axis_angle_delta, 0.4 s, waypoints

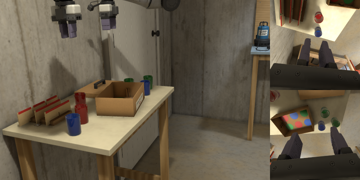R 355 -139 342, 0 0 -100, 0 -100 0, 65. L 380 201 342, 0 0 -100, -100 0 0, 22. Base. Camera -150 1102 426, 29 -91 -29, -96 -29 -5

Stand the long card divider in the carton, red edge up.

right position: 0.0 -0.1 0.0; rotation: -0.98 0.21 0.04 0.1
left position: 0.0 -0.1 0.0; rotation: -0.80 -0.59 0.03 0.1
base: 0.6 4.1 -6.8
